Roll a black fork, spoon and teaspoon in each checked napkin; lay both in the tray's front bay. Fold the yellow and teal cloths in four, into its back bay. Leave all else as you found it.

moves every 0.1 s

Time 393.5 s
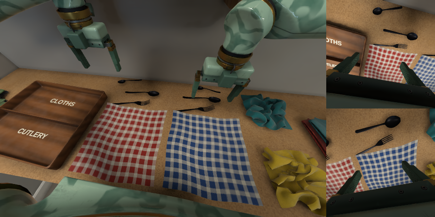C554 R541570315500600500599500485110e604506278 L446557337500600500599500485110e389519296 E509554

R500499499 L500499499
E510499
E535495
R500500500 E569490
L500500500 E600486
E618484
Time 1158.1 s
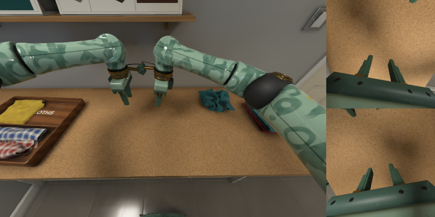C545 R495583345486599504504496600043e564539306 L460583346500600504496504400043e406523295 E500546

B501431500
B501433501
B502435501
B501438500
B501442500
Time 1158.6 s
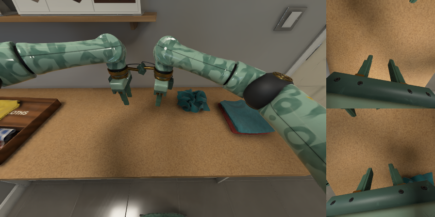C545 R495583345486599504504496600043e564539306 L460583346500600504496504400043e405523295 E500546

B501446500
B501449500
B501453500
B501457500
B501461500
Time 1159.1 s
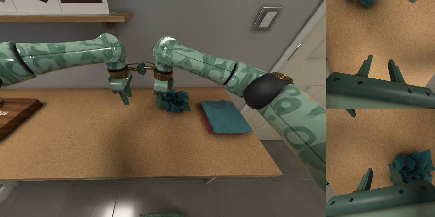C545 R495583345486599504504496600043e564539306 L460583346500600504496504400043e405523295 E500546

B501466500
B501471500
B500476500
B500480500
B500485500
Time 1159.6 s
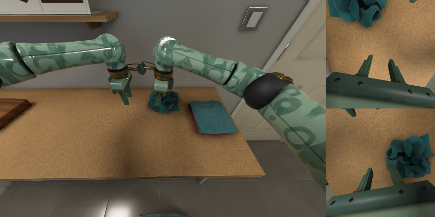C545 R495583345486599504504496600043e565539306 L460583346500600504496504400043e406523295 E500546

B500490500
hold
hold
hold
hold
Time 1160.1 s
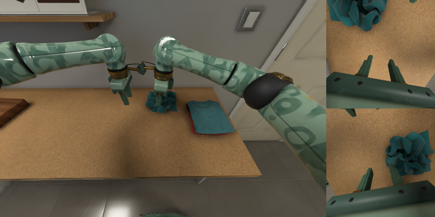C545 R495583345486599504504496600043e565539306 L460583346500600504496504400043e406523295 E500546

hold
R510499497500498499500 L504499498500495500500
R519498494500496498500 L508500496499490500500
R525497493499495497500 L512499495499488500500
R526497493499495496500 L513499495499487500500
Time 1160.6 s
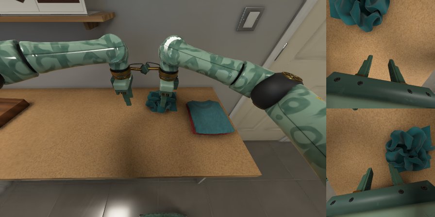C545 R501583343488599503499496600043e570539305 L462583345500600503508503400043e408522296 E500546

R527497492499495496500 L512500495499486499500
R528498491499494496497 L513500496499485499500
R529498492499494496497 L515500496499485500500
R529497492499494496500 L516500497499484500497
R529497492499493496500 L516501497499483500500
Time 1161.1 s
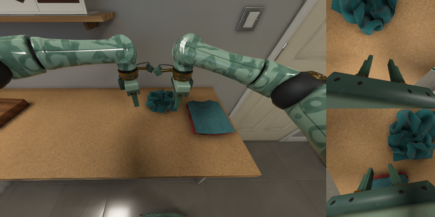C545 R514582340494600502490498599040e581537303 L469583343499600501531501405041e413519298 E500546

R529497492499493495500 L517501498500483500500
R529497492499493496500 L518501499500483499500
R529497492500494498500 L519500500500482499500
R528497492500494499500 L519501501500481500500
R528497492500494499500 L520501501500481500500
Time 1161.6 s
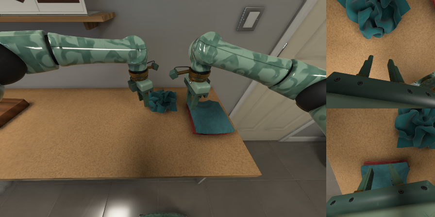C545 R530580336500600501478499598040e593536299 L478584343500600500560500420040e422517300 E500546

R527497493500493499500 L520501502500481500500
R526497493500493500500 L521502503500481500500
R525497493499494500500 L522503504500481499500
R525497493499494500500 L521503505501481499500
R524497494500494499500 L520503505501481500500
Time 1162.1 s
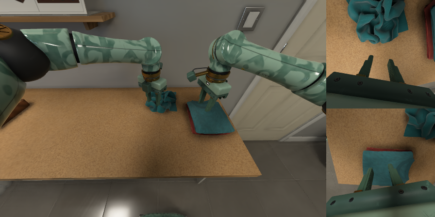C545 R545579332500600500465500594040e605536293 L490586345500600500586500448040e433516302 E500546

R523497494500494499500 L521503505500482500500
R522498495500494500500 L521504505500483500500
R521499495500494500500 L520505506500483500500
R521499496500493500500 L520507507501484500500
R519499497500492500500 L520509508501486499500
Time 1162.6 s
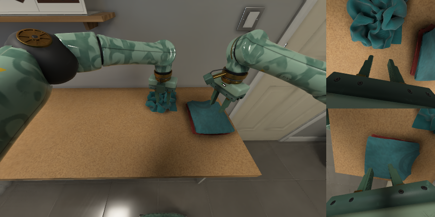C545 R556578330500600500455500589040e613537286 L501589348499600500597500478040e447519303 E500546

R518500497500492500500 L519511509501487499500e523517501
R516500497500492499497e509507491 L518513510500488500500e524523500
R515499498500492499497 L517514511500489500500e528527499
R514499498500493500500 L516513510501490500500e526524497
R508499499 L510508506501493500500
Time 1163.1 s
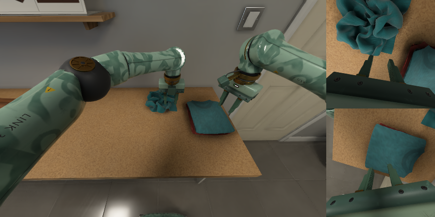C545 R565578329500600500442500582037e617540282 L510595354500600499600500499040e461530302 E500546

hold
hold
hold
hold
hold
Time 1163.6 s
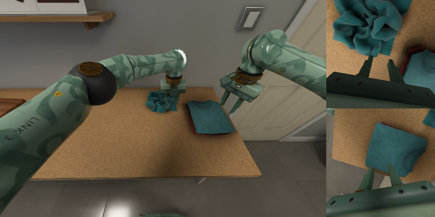C545 R565578329500600500442500581037e618540282 L511596354500600500600500502040e462531302 E500546

L503504502500500499496
R500499499 L505509504500500499494
L507513503
L506513503
L504515502
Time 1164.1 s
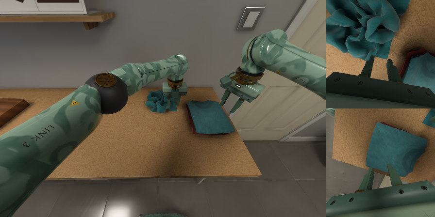C545 R565578329500600500442500581037e618540281 L514602356500600500600500502034e468537300 E500546

L502515501
L500515500
L500513500
L500507500
hold
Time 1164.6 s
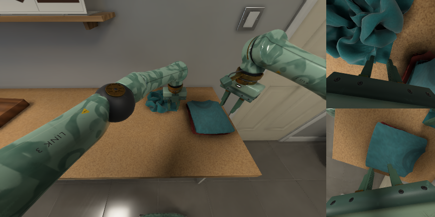C545 R565578329500600500442500581037e618540281 L514608356500600500600500502034e472542298 E500546

hold
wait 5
L499500499
L499501499
L499502500
L500503500
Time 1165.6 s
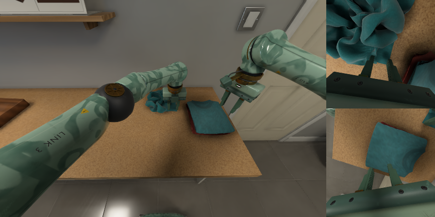C545 R565578329500600500442500581037e618540281 L514609356500600500600500502034e471542298 E500546

hold
L500502499
L500502500500500500495
L500503500
L500503499
